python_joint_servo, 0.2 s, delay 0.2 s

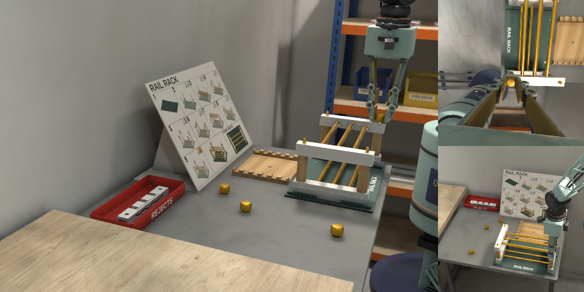R joints 21 6 143 0 31 145, 395 -139 967, 0 0 -100, 25 -97 0, 26. Torso joints 14. Base. Camera 1700 452 1316, -69 -65 -32, -69 72 3
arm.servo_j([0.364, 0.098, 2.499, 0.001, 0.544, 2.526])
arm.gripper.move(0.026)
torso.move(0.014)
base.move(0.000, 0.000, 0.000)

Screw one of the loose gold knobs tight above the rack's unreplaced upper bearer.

arm.servo_j([0.363, 0.098, 2.500, 0.000, 0.544, 2.546])
arm.gripper.move(0.042)
